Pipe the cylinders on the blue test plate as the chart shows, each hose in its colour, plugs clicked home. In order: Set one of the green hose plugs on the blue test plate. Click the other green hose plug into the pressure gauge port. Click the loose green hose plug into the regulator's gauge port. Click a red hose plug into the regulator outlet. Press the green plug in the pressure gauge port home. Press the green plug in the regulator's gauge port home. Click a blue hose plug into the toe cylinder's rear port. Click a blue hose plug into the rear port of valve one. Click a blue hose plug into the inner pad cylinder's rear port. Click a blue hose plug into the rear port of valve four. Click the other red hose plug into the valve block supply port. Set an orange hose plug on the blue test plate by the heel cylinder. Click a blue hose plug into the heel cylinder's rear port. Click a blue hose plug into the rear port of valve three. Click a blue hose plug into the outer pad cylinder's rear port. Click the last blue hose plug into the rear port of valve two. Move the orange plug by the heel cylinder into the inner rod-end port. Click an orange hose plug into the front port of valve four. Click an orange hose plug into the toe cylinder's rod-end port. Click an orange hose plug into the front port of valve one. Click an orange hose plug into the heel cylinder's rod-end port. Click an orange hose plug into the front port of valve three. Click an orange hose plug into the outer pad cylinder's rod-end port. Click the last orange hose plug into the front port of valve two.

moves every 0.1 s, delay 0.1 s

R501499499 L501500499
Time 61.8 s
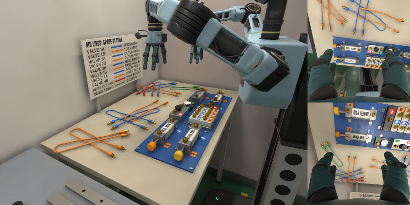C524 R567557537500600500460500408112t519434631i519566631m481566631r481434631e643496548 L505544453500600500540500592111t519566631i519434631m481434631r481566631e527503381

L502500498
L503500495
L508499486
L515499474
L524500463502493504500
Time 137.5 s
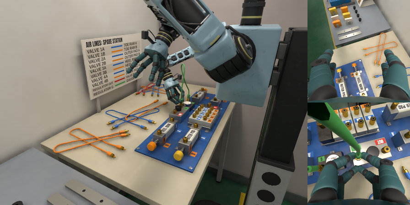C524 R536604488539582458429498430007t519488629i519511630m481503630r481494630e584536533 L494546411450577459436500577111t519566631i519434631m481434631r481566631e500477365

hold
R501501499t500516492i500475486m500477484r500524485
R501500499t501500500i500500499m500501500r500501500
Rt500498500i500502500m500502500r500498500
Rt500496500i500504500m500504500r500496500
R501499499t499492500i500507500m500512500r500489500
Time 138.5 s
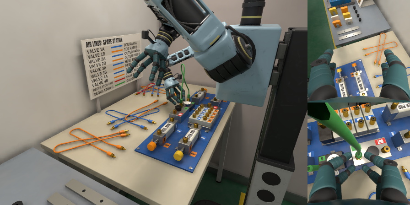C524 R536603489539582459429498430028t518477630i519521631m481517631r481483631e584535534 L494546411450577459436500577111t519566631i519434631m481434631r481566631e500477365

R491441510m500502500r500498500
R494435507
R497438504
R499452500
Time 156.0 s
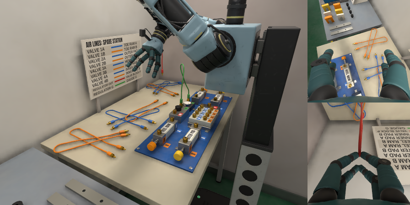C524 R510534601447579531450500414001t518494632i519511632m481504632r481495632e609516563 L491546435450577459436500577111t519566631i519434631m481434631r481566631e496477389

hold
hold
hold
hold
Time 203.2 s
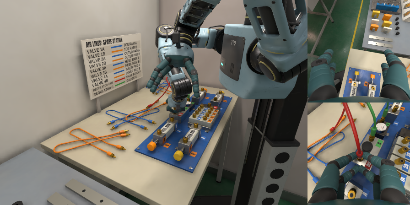C524 R528602462498572569600504499008t518490631i519515630m481505630r481495630e518521487 L517546377478577440406500535111t519566631i519434631m481434631r481566631e545477340

Rt500525485i503462474m500465472r500534473
Rt500527483i503459469m500462468r500537468
Rt500530480i502456464m500460462r500540463
R501503501i502456464
R501505502i502456464
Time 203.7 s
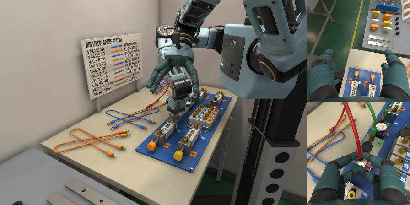C524 R528602462498572569600504499007t518491630i519514630m481505630r481495630e518521487 L517546377478577440406500535111t519566631i519434631m481434631r481566631e545477340

R501507502i502456464m500460463
R501508502t500529480i502456464
R501508501i502456464
R501509501i502456464
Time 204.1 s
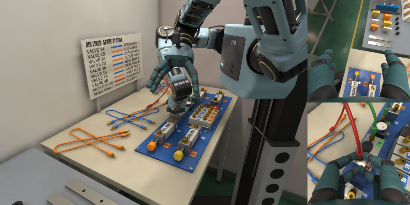C524 R528603463498572569600504499007t518491630i519514630m481504630r481495630e518521487 L517546377478577440406500535111t519566631i519434631m481434631r481566631e545477340

R500509502t499529481i502456464
R500510502t500530480i500457466
hold
hold
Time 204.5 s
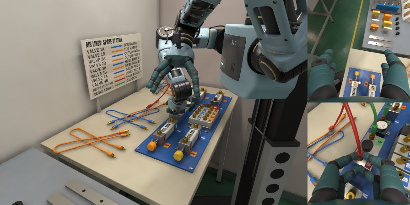C524 R528605462498572570600504499006t518492629i519514630m481504630r481495630e517523486 L517546377478577440406500535111t519566631i519434631m481434631r481566631e545477340

R501503502
R501500503
hold
R501500502
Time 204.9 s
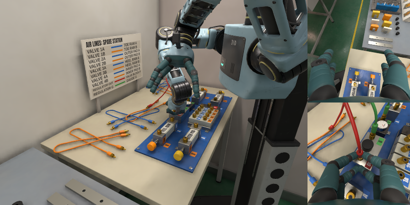C524 R528605462498572570600504499006t519492629i519514630m481504630r481495630e517523486 L517546377478577440406500535111t519566631i519434631m481434631r481566631e545477340

R501500502
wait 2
Rt500519489i500470483m500472481r500528481
Rt500503499i500494498m500495498r500505498
Rt500498500i500502500m500502500r500498500
Rt500496500i500504500m500504500r500496500
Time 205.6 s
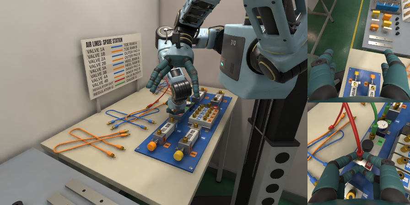C524 R528605462498572569600504499008t519491630i519515630m481505630r481495630e517522487 L517546377478577440406500535111t519566631i519434631m481434631r481566631e545477340

Rt500492500i500508500m500511500r500489500
Rt500489500i500511500m500512500r500488500
Rt500492501i500508501m500511501r500489501
Ri500501501
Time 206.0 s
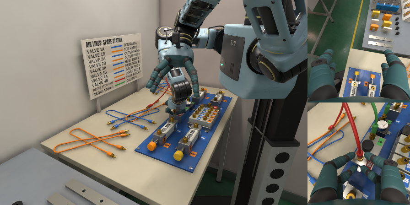C524 R528605463498572569600504499023t519483630i519522630m481514630r481486630e517522487 L517546377478577440406500535111t519566631i519434631m481434631r481566631e545477340

Ri500496501m500504501
Rm500502500r500498500
R501499500i500497500
R501498499m500501500
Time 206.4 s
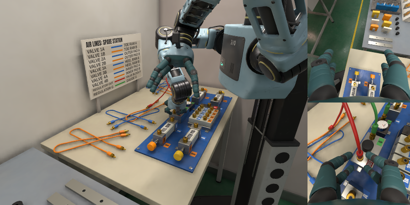C524 R528605463498572569600504499027t519479631i519522631m481520631r481480631e517522487 L517546377478577440406500535111t519566631i519434631m481434631r481566631e545477340

R501494495r500499500
R501486490
R502472485499500500500
R502451483495500499500e504462501
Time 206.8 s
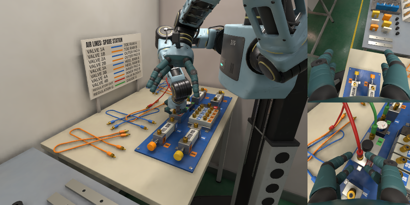C524 R528603461498573569600504499026t519479631i519521631m481521631r481479631e518521486 L517546377478577440406500535111t519566631i519434631m481434631r481566631e545477340

R502434485489500499500e508449517
R502425490481500498500e514444540
R502425495475499498500
R501430500474499498500
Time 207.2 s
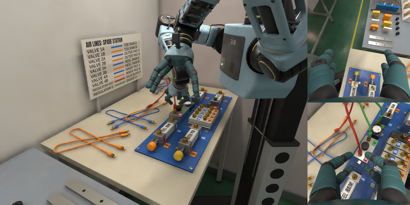C524 R529585456498580561600503499026t519479631i519521631m481521631r481479631e520508491 L517546377478577440406500535111t519566631i519434631m481434631r481566631e545477341

R501441502477499498500
R501456502484500498500
R501471501491500498500
R501484500496500499500
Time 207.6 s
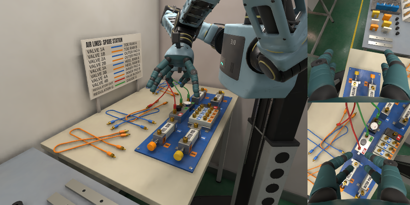C524 R529565455499593537600501500026t519479631i519521631m481521631r481479631e527498509 L517546377478577440406500535111t519566631i519434631m481434631r481566631e545477340

hold
hold
hold
hold
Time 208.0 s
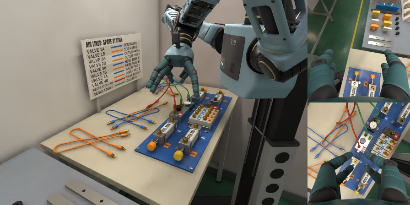C524 R529561455500594534600500500026t519479631i519521631m481521631r481479631e528497512 L517546377478577440406500535111t519566631i519434631m481434631r481566631e545477340

hold
B499501500
B495502497
B486506491
B474512483
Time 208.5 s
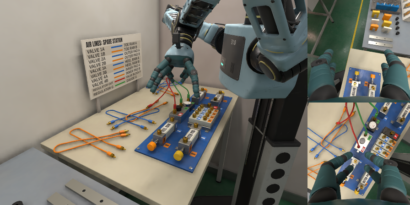C524 R530561455501594534600500499026t519479631i519521631m481521631r481479631e529497512 L517546377477577440406500535111t519566631i519434631m481434631r481566631e545477340

B463517476
R506498497 B454521470
B447524466
B443526463
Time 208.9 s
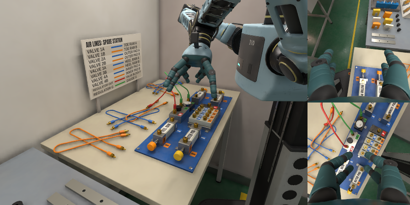C524 R550561453503594533600500491026t519479631i519521631m481521631r481479631e550497510 L531546376473576442409500542111t519566631i519434631m481434631r481566631e555476337

B442527462
B443527463
B447525466
B453521470
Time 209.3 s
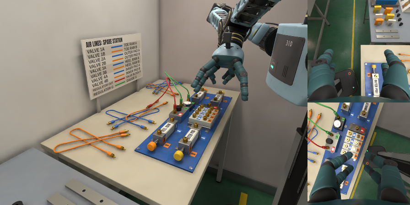C524 R577561446507594533598500480026t519479631i519521631m481521631r481479631e583497503 L550546372466577445415500552111t519566631i519434631m481434631r481566631e569477332

B462517475
B472513482
B483508489
hold
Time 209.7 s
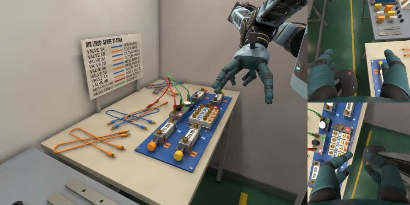C524 R594561440508594533596500474026t519479631i519521631m481521631r481479631e606497496 L562546368463577448418500558111t519566631i519434631m481434631r481566631e578477327

hold
hold
hold
hold
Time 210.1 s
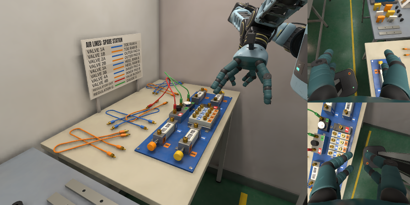C524 R593561441509594532596500473026t519479631i519521631m481521631r481479631e608497496 L561546369463577448419500558111t519566631i519434631m481434631r481566631e579477326

hold
hold
hold
hold
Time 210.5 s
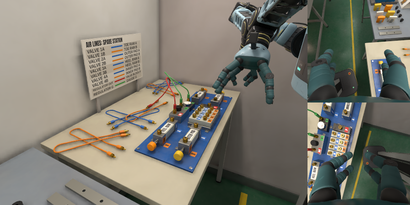C524 R594561441509594532596500473026t519479631i519521631m481521631r481479631e608497496 L562546368463577448419500558111t519566631i519434631m481434631r481566631e579477326

hold
hold
hold
R498499506500498501500
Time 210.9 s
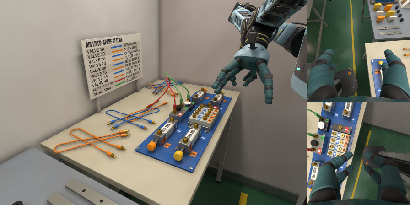C524 R594561441509594532596500473026t519479631i519521631m481521631r481479631e608497496 L562546368463577448419500558111t519566631i519434631m481434631r481566631e579477326

R494500514500495501500
R487500528500489502500
R482500541500482503500
R476500553501475505500
